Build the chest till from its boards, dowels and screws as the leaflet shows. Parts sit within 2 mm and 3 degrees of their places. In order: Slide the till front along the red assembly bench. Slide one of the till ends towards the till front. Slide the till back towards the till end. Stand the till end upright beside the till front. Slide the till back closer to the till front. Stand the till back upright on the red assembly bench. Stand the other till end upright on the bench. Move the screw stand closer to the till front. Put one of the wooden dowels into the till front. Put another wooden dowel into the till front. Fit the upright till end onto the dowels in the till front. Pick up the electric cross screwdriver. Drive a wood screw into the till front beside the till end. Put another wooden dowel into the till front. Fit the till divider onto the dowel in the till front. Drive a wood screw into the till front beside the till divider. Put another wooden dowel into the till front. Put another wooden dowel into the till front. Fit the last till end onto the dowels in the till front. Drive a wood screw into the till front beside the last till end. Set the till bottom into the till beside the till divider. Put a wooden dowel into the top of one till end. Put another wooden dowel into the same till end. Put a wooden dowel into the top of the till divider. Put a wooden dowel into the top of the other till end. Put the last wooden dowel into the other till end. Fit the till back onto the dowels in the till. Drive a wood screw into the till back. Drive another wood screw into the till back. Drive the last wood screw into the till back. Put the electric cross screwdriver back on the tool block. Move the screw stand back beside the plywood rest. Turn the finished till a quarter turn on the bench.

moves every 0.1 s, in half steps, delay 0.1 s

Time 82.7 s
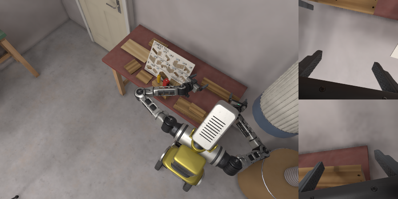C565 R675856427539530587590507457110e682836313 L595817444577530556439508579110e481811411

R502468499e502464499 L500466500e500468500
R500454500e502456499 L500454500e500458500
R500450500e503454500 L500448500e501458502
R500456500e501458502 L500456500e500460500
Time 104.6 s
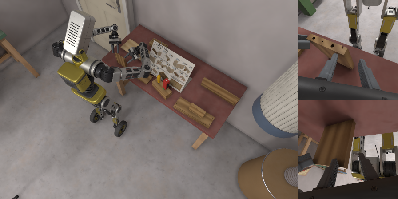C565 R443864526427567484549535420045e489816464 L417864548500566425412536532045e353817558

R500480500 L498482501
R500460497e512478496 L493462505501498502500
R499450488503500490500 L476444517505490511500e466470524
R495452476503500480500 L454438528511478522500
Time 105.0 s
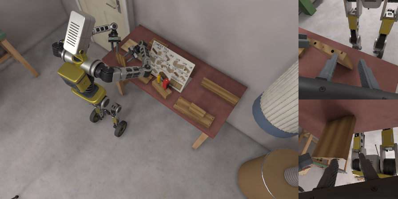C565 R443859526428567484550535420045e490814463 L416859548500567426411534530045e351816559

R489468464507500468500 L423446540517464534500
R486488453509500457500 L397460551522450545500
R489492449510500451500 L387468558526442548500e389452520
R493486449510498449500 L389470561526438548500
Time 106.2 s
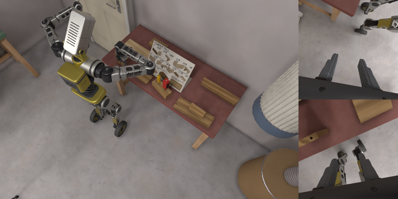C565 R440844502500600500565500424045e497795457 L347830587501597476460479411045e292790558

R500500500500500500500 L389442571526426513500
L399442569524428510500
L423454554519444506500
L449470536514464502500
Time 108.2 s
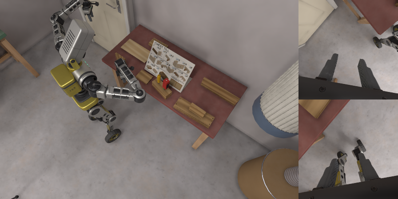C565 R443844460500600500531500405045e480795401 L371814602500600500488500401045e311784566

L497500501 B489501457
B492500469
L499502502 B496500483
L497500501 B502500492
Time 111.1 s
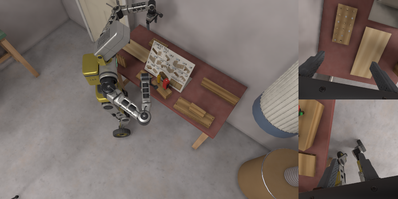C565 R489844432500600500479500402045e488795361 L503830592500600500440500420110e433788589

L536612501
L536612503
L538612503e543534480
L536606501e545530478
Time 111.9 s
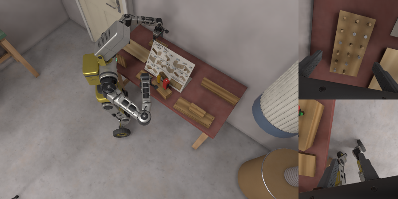C565 R489844432500600500479500402045e488795361 L518874592500600500439500421110e449802581

hold
hold
hold
hold
L500512498
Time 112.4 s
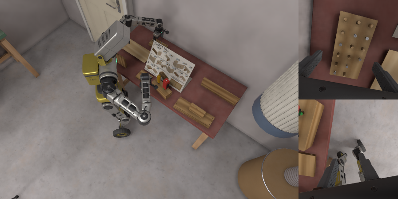C565 R489844432500600500479500402045e488795361 L518874592500600500439500421110e449802581

L500526496
L502542494500502500500
L502552494
L500552494
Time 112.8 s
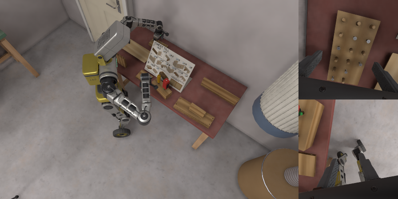C565 R489844432500600500479500402045e488795361 L518883591500600500438500421110e451806579

L500544498
L500536498
L500528498
L502516498
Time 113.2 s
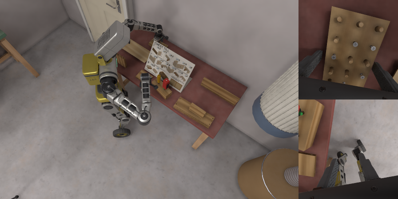C565 R489844432500600500479500402045e488795361 L518891591500600500439500421110e453809577

L502506500
hold
L500500500
L500500500500500500460
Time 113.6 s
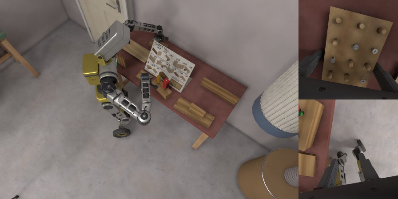C565 R489844432500600500479500402045e488795361 L518892591500600500439500421110e453810576

L500500500500500500460
L500500500500500500460
L500500500500500500490
L500500500500500500490
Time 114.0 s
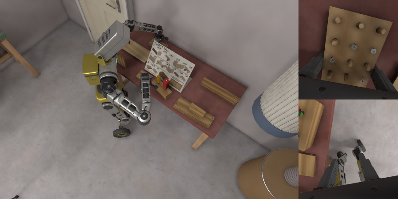C565 R489844432500600500479500402045e488795361 L518892591500600500439500421090e453810576

L500494500500500500490
L500486500
L500472500
L500460500
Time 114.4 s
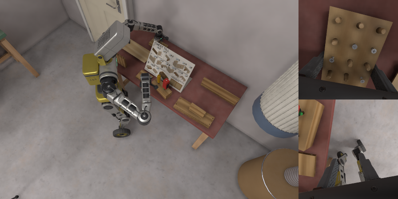C565 R489844433500600500479500402045e488795361 L518890590500600500438500421090e453810577

L500450498
L500448500
L498460500
L498474500
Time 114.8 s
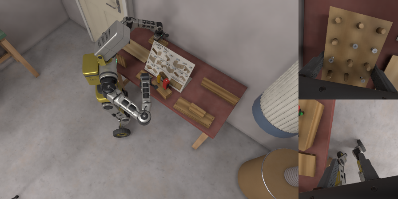C565 R489844432500600500479500402045e488795361 L518880590500600500439500421090e450805580

L500486498
Le502494500
hold
hold
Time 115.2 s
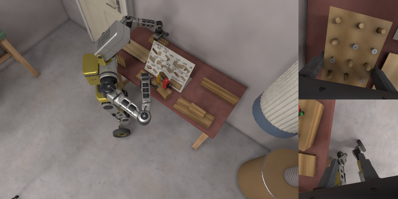C565 R489844433500600500479500402045e488795361 L518878590500600500439500421090e450804580

L496478496
L492452492
L487418485
L479394477
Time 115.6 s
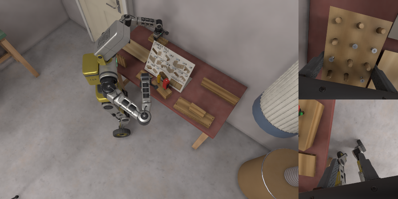C565 R489844433500600500479500402045e488794361 L517871589500600500439500421090e448802582

L475380473e463452523
L473376469
L473374465
L473374463
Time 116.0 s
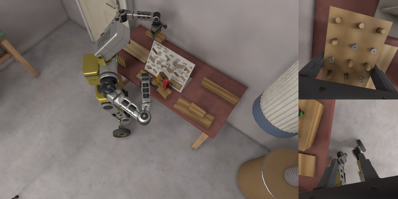C565 R489844432500600500479500402045e488795361 L511842582501600501439501421090e439791587

L469378461
L462388455
L450418440
L441450424
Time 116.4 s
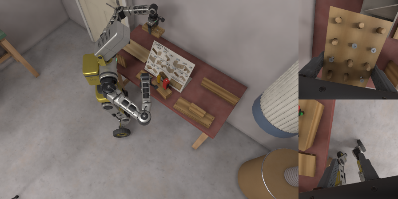C565 R489844432500600500479500402045e488795361 L502819571501600501439501421090e436786588

L429478409
L420492401e470492507
L416496399e476490505
L422494403
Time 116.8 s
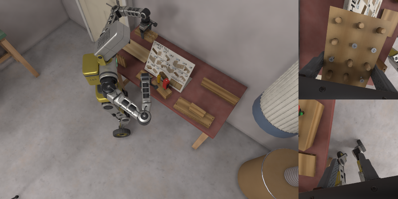C565 R489844433500600500479500402045e488794361 L485816550501600501439501421090e430784590

L439498424
L460498448
L479498473
hold
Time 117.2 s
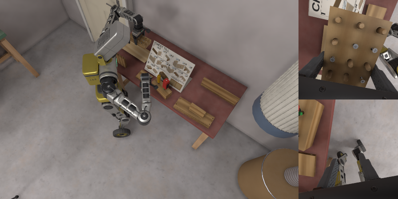C565 R489844432500600500479500402045e488795361 L476815539501600501439501421090e430784589

hold
hold
B497500497
B489500489
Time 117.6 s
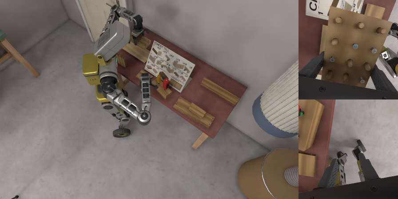C565 R489844432500600500478500402045e488795360 L476816538500600500438500421090e430784589

B477500478
B466501466
L496496498 B456502456
R498500498 L498498498 B448503448
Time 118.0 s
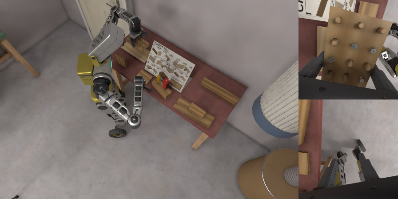C565 R472844423499600500469500405045e464795352 L469816530500600500431500428090e429784586

B442503442
B439503437
B437504436
B437504437
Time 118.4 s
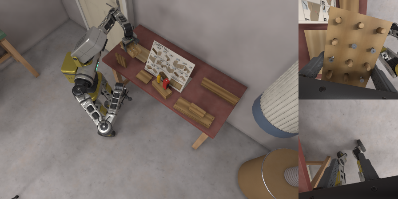C565 R437844411500600500451500413045e415795343 L454816517500600500418500442090e426784579

L501498502 B440503439
B446503444
B453503452
B462502461
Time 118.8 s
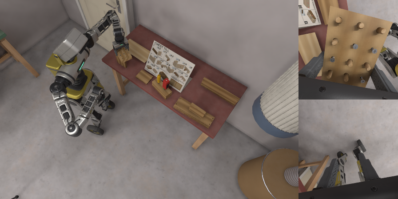C565 R406844407500600500438500421045e379795342 L440815508500600500410500456090e422784574

B472501471
R502500499 B483500482
R503500501 L503498501 B494500493
B505500495
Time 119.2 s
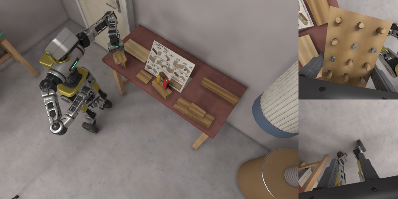C565 R391844406500600500432500426045e354795345 L433815505500600500407500463090e420784572

B514500489
B522499479
B530499471
R501502497 L501498497 B538499464
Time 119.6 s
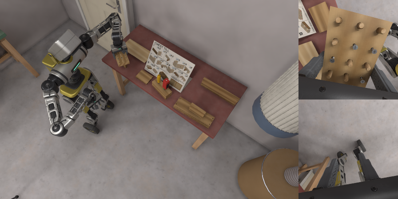C565 R395843401500600500429500429045e355795342 L441815498500600500406500467090e428784567

B544498458
B550497452
B556497447
R499500498 L500498497 B561497443
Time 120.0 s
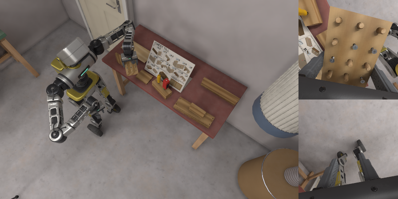C565 R404844384500600500420500440045e356795332 L463815474500600500402500480090e457784546

B564497440
B566496438
B568496436
B568496435
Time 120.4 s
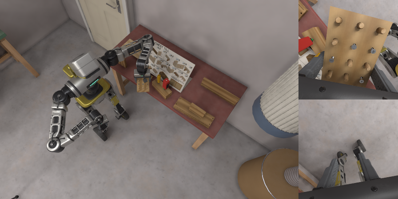C565 R412844360500600500410500456045e355795318 L487816436500600500400500499090e494784509

B567496436
B565496439
B562496442
B558497445
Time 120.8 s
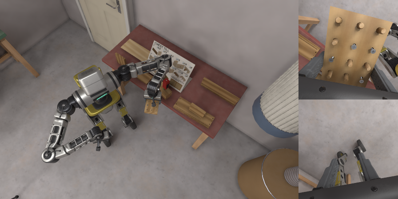C565 R416844333500600500403500474045e352795303 L504816393500600500402500519090e525784462

B553498450
B547498456
B540498462
B533499468
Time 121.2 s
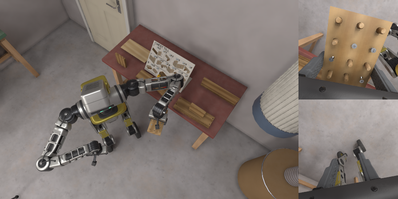C565 R415844312500600500401500489045e346795291 L511816358500600500406500533090e543784422

B525500476
B517500484
R501498503 L501498504 B509500492
B503500500
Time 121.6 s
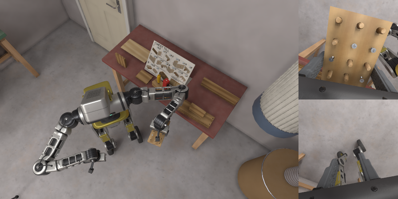C565 R413844303500600500400500496045e343795286 L512816343500600500408500539090e550784401

L499496504 B503500508
R500500500 B507500515
B511500523
B514501530
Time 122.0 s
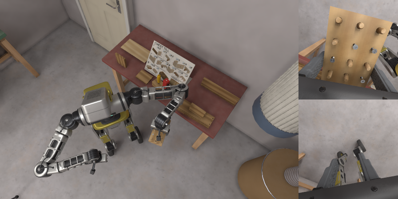C565 R418844300500600500400500491045e349795280 L515815345500600500406500535090e550784403

B518501537
R502500501 L501498503 B521501543
B523501550
B526501555
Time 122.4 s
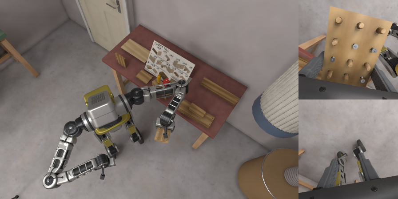C565 R431844294500600500402500480045e362795268 L522815349500600500403500525090e551784410

B529501561
B531502565
B532502570
B534502573
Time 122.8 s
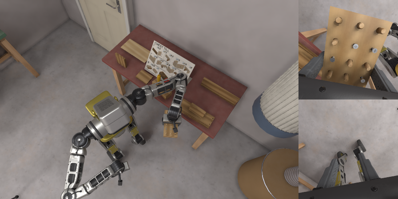C565 R455844286499600500408500462045e390795248 L534815358500600500400500506090e550784423

L500498503 B535503576
B537503579
R501500501 B537503581
B538503581
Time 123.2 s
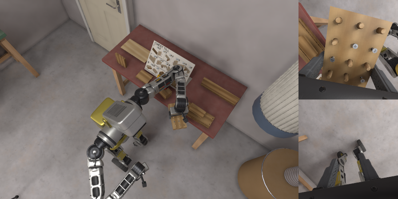C565 R485844283499600500419500441045e431795232 L545816372500600500402500481090e545784439

B538503581
B538503581
B537503580
B536502578
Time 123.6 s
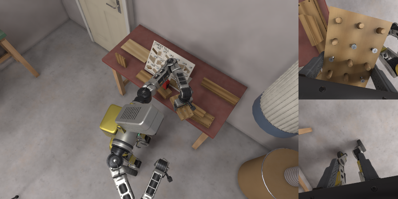C565 R521844290499600500439500420045e490795225 L553816392500600500411500455090e533784457

B535502575
B533502572
B531502568
B530502564
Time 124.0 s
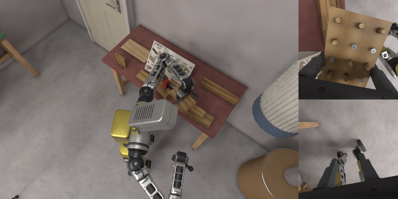C565 R545844300499600500456499410045e522795229 L556816406500600500422500438090e525784465

B528502559
B525501553
L500498498 B522501547
B519501541
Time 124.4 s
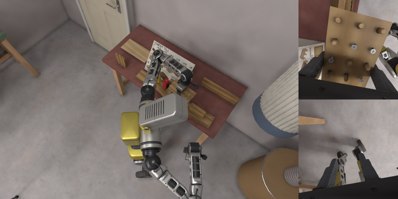C565 R564844313499600500473499404045e555795240 L555816420500600500434500425090e514784473

B516500534
B512500527
R498500498 B509500520
B506500513
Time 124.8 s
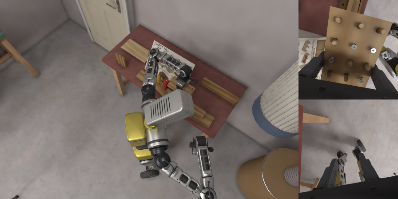C565 R573844322500600500483499402045e573795249 L554816427500600500442500419090e507784476

R498500498
L502498498
L500496498
hold
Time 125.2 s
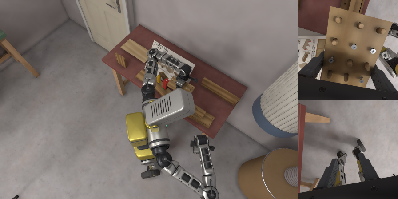C565 R574844323500600500484500401045e577795251 L554816428500600500443500418090e506784476

hold
L514514505
L533534511
L555558517500502500500
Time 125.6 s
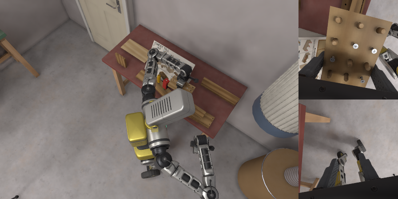C565 R574844323500600500484500401045e577795251 L556818429500600500443500418090e506784476

L572578521
L578586525500504500500
L580588527
L583590532500502498500
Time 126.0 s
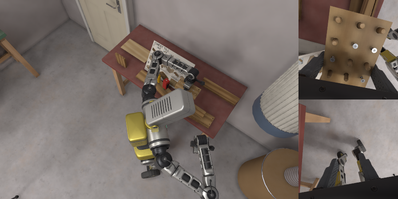C565 R574844323500600500484500401045e577795251 L574838435499600500441499419090e515791474

L585590534500502498500
L585590532500504498500e550528479
L584590530e559528471
L586588530502502498500e562534463
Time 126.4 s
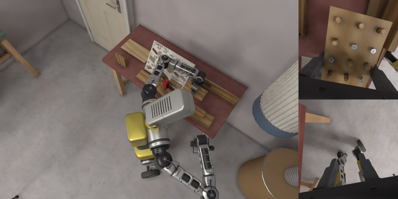C565 R574844323500600500484500401045e577795251 L593859442499600500439499420090e527798469

L584590530502502498500e564538456
L576588527500502498500e561538451
L562584522500502498500e555538449
L539574514e540534457
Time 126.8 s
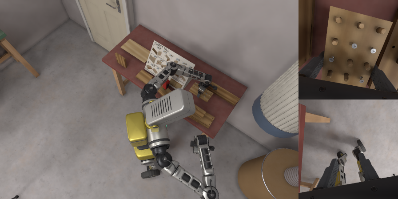C565 R574844323500600500484500401045e577795251 L609880448499600500438499421090e541807458

L520560506
L510542503
L504528498
L500518498
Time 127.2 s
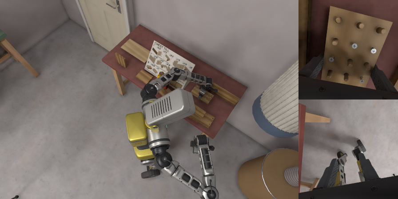C565 R574844323500600500484500401045e577795251 L612890449500600500438500421090e544811454

L498512498
hold
L500506498500500500520
hold
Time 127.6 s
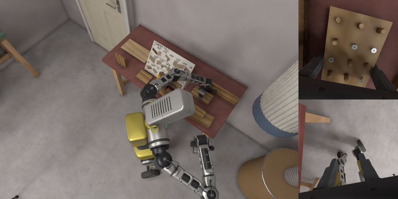C565 R574844323500600500484500401045e577795251 L611892449500600500438500421090e544813453

hold
hold
hold
hold
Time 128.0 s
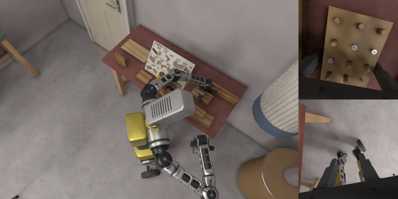C565 R574844323500600500484500401045e577795251 L612893448500600500438500421110e544813452

hold
hold
hold
hold
L500488500
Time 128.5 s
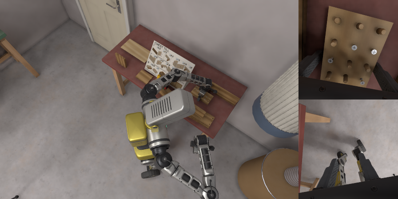C565 R574844323500600500484500401045e577795251 L612893448500600500438500421110e544813452

L498474500
L500454500
L500438498500502500500
L495436484
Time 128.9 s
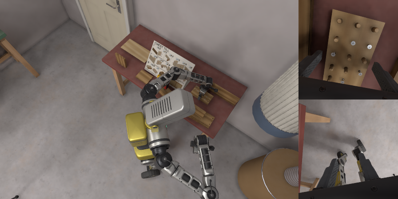C565 R574844323500600500484500401045e577795251 L612883448500600500438501422110e543809456

L491446469500500500460
L491468467500500500460
L491492469500500502460e500492502
L494502481500500502460
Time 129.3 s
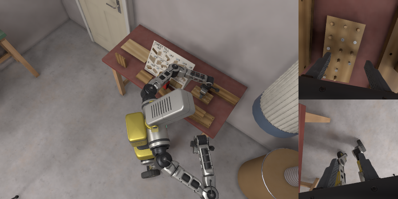C565 R574844323500600500484500401045e577795251 L609876441500600501438501422065e541806458

L499502494498500500460
L500500500498500500483
L500500500
hold
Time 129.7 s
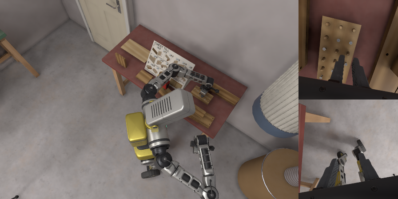C565 R574844323500600500484500401045e577795251 L609876441500600500438500422018e541806458

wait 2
L500508500
L500516498
L498526500
L498532500
